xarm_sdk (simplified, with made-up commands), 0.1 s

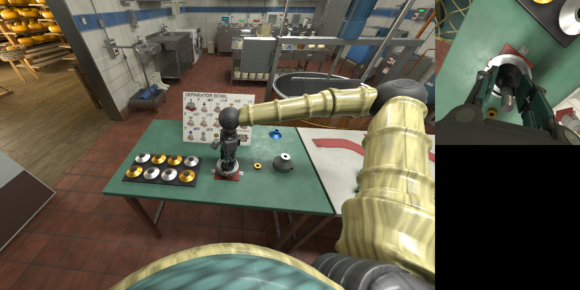R 597 -208 98, -1 0 -100, 100 -2 -1, 46. Head -16 42. Camera 130 -24 653, 71 -20 -68, -28 -96 0
arm.set_servo_cartesian([597.4, -207.7, 98.4, -179.5, 0.1, 88.8])
arm.set_gripper_position(346)
head.move(-16.1, 42.5)

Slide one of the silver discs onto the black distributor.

arm.set_servo_cartesian([597.4, -207.9, 102.8, -179.8, 0.1, 88.6])
